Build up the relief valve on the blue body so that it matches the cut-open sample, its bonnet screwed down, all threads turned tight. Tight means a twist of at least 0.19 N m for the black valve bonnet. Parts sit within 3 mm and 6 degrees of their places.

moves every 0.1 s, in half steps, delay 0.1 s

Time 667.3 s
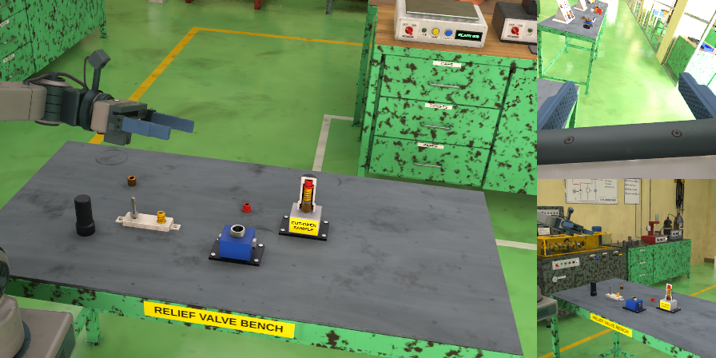C530 R474613482597507477480466408110e382587418

hold
R498508510500498503500
R492522529504494505496
R485540553506486512500
R480556574509482516497
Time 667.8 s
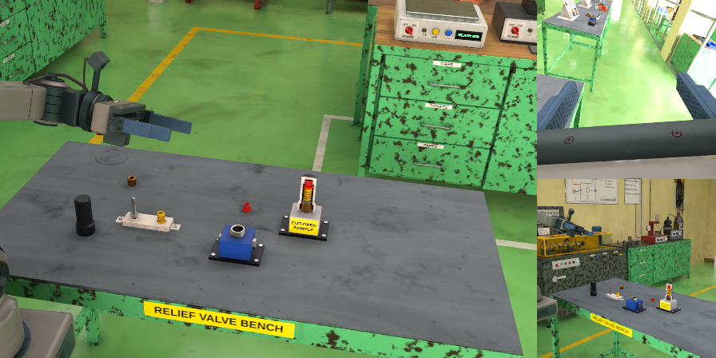C530 R472616486597510480484467407106e383586419

R476566586509478519500
R474572594508478520497
R471572594507478522500
R471572594507476522497
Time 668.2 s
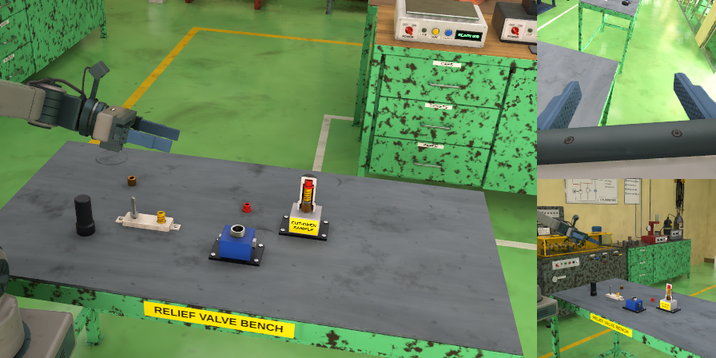C530 R466632507596526498506472404100e387582431

R471572594507476522500
R470572591506478523497
R471570594503478524500
R471570594503478524497
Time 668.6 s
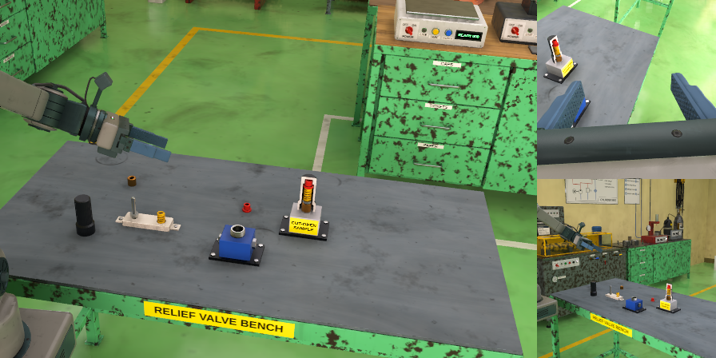C530 R460646525591540513523478405094e388579441

R469572593503478524500
R467572592501478523496
R469570590498478523500
R470570591498478523497
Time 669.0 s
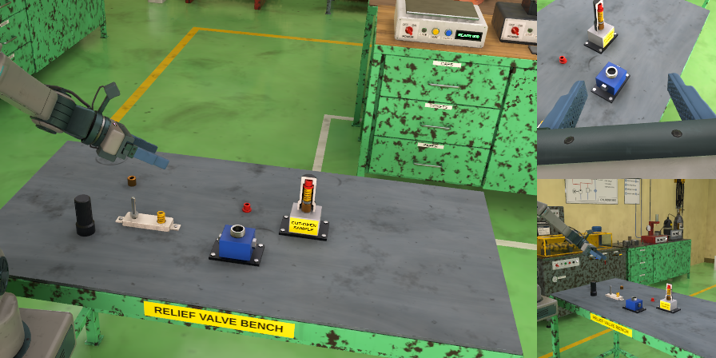C530 R453662544580554526541483410087e388578458

R470570591498478523500
R467570592497480522497
R467570592495480521500
R467570589492480521497
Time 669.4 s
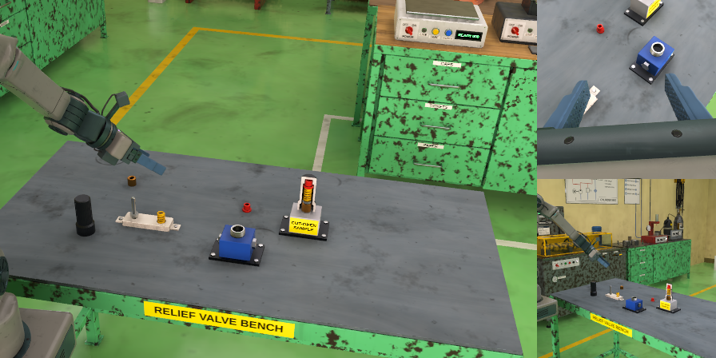C530 R445679566563569536557490419081e387581482

R468570588492480521500
R470568589492478521497
R470568589491480520500
R468570588489480519497
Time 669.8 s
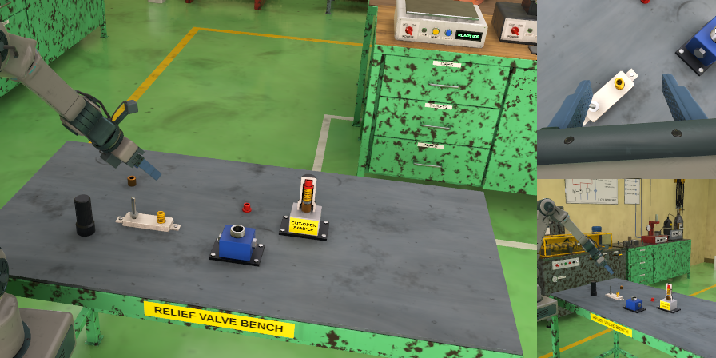C530 R439692583548578539568494427075e388586496

R468570588489480519500
R468568588487480518497
R470568584486482517500
R470566581486482517500
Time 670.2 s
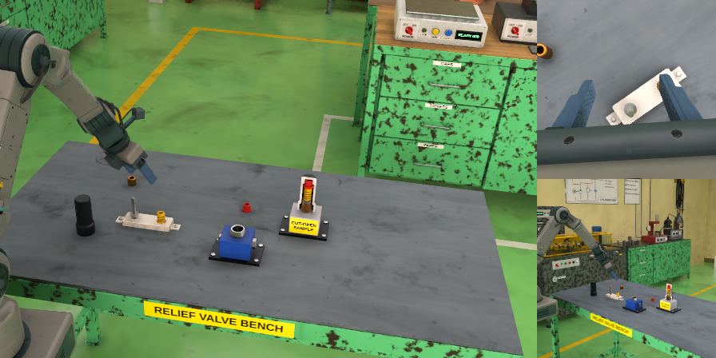C530 R432707601532587537578498437069e399596513

R474556569488484514500
R482540551491488509500
R489522529495492507500
R496508512
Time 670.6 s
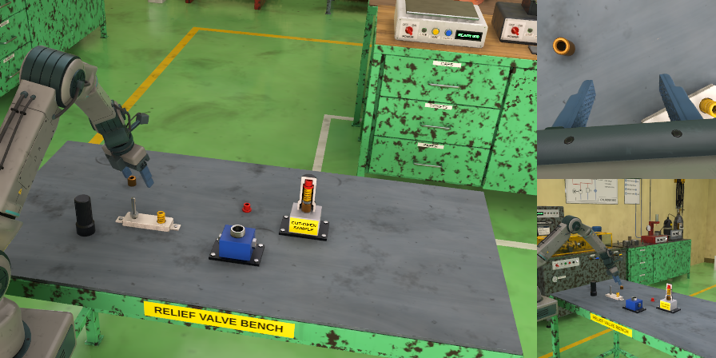C530 R427718615520593531584500446069e411611526

hold
R500500500
hold
R497502508
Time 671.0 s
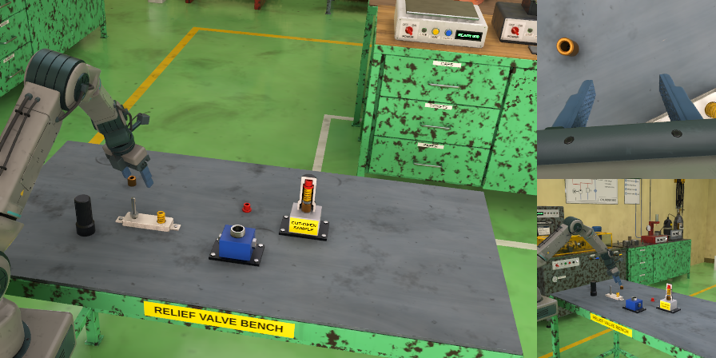C530 R427718615520593532584500446069e411612526

R491506523501500498500
R483512545
R474518562
R470522571
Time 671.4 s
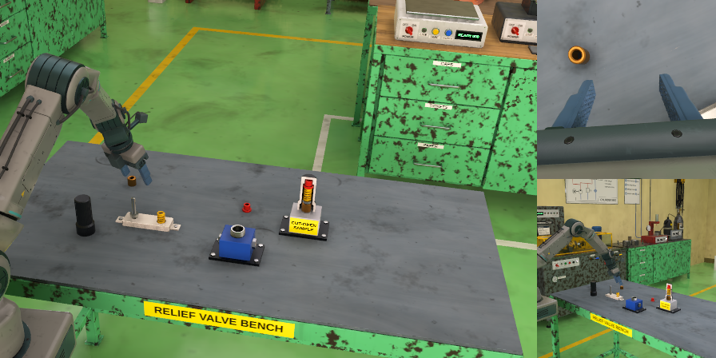C530 R424720622520593532584500446069e410615529

R467522575
R474516565
R481512548
R489506526
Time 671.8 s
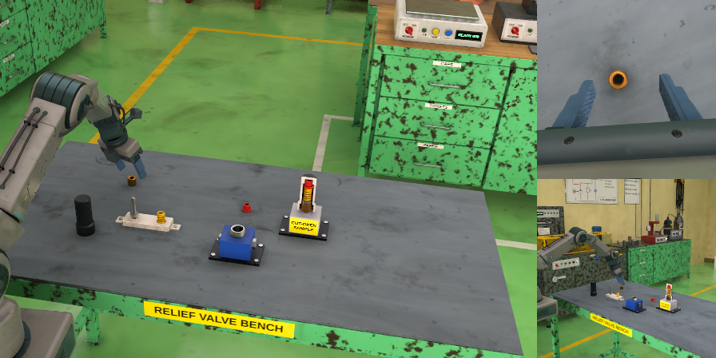C530 R418725637520593532584500446069e406630540

R495502511
R499500502
hold
R500500500500502500479
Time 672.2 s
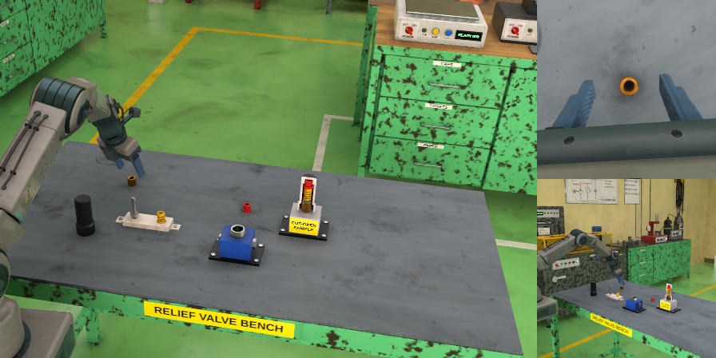C530 R417725639520593532584500446069e406632541

R501506498
R504518498500500500478
R504526498
R503526500
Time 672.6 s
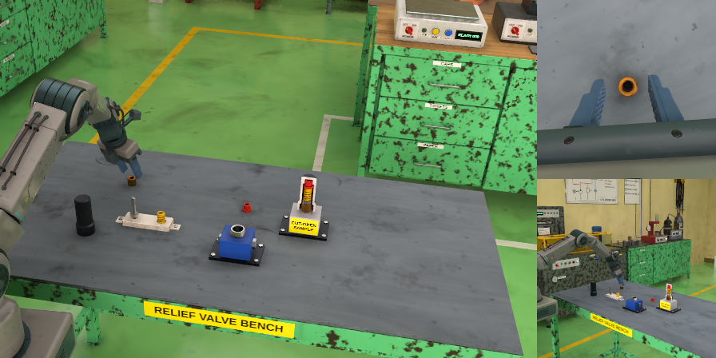C530 R417728638520593532584500446046e406633542

R500518500
hold
hold
R500498500500500500460
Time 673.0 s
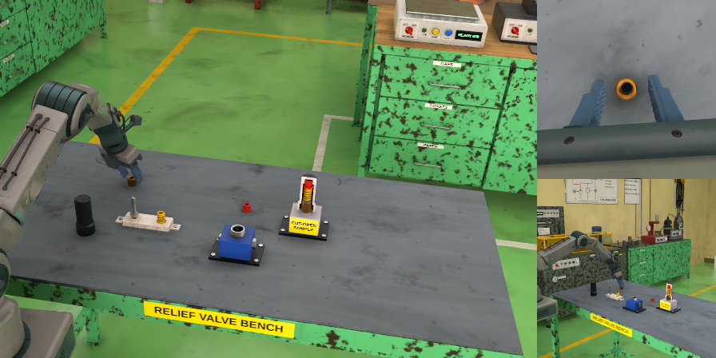C530 R417731638520593532584500446046e406634542

R500500500500500500460
R500500500500500500468
hold
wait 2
R505482496
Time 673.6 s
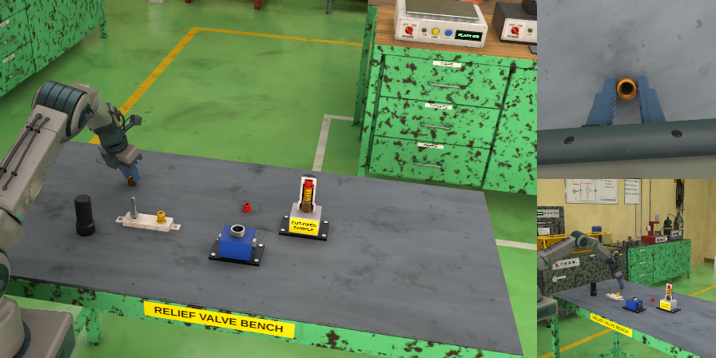C530 R417731639520593532584500446023e406634542

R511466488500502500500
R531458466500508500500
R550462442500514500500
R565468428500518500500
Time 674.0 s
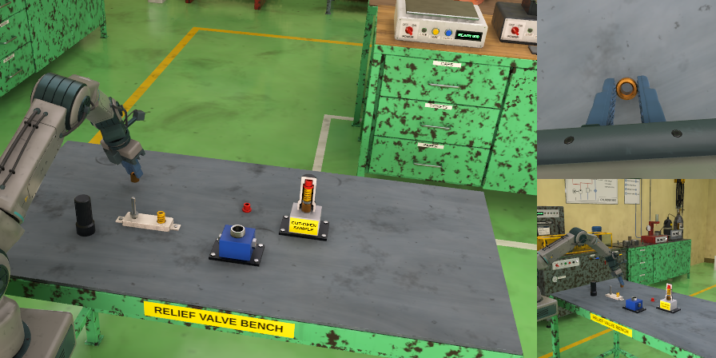C530 R422724634522592531582500443023e407629539

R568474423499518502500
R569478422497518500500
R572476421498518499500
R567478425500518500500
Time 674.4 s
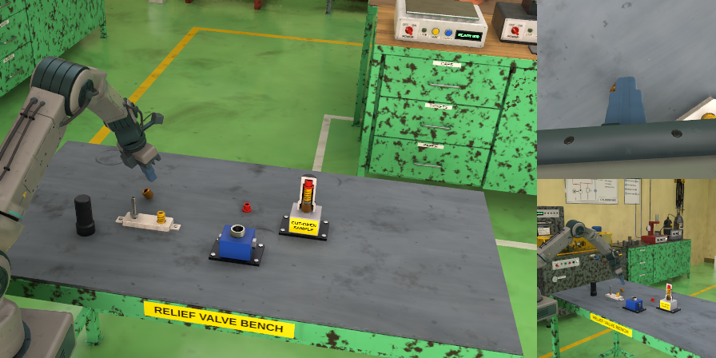C530 R437719617526593528573500432000e412617530

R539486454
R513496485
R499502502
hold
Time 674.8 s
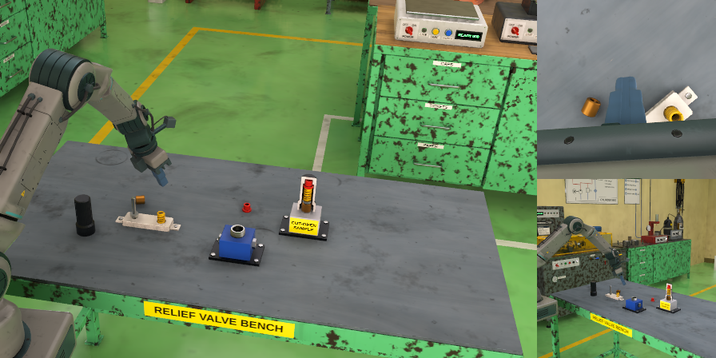C530 R444716609527593526569500428000e414611523

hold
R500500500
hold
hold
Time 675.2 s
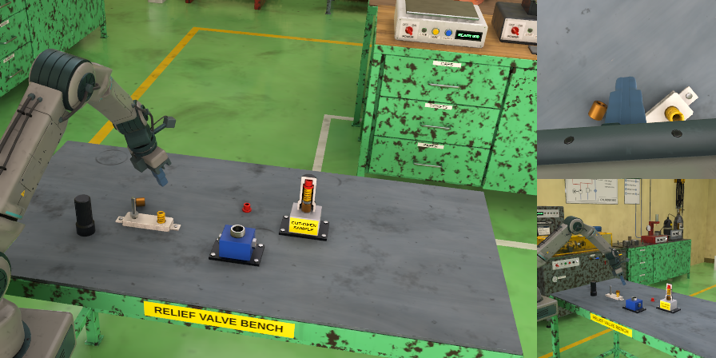C530 R444716609527593526569500428000e414611524

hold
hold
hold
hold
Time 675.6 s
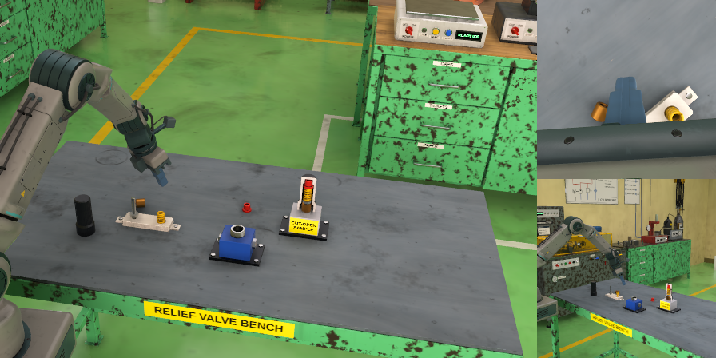C530 R444716609527593526569500428000e414611524

hold
R497502500497502505510
R493506500491506509500
R491510499485510514500
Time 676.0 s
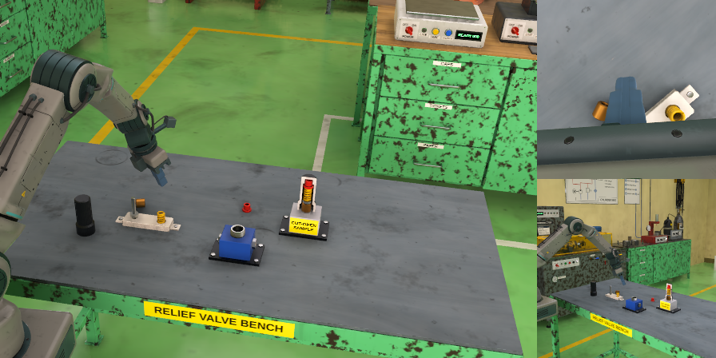C530 R443717609525594524568500427000e415611524

R487512501482512522517
R486514500480512525500
R483514500480514525525
R480512501481514528500
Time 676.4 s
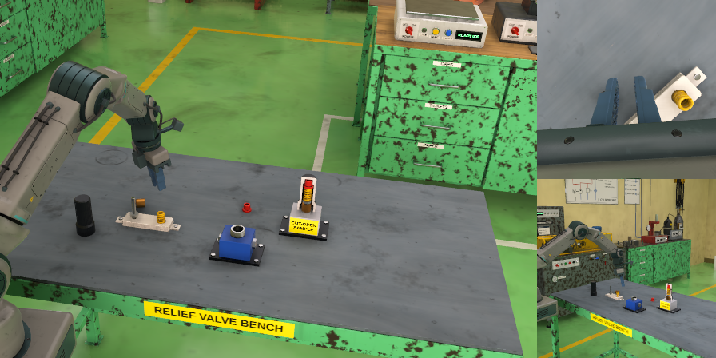C530 R441719609512599509562500421025e420618527

R480512501481514528507
R484512501481514528500
R482512502483514527508
R481512503485514529500
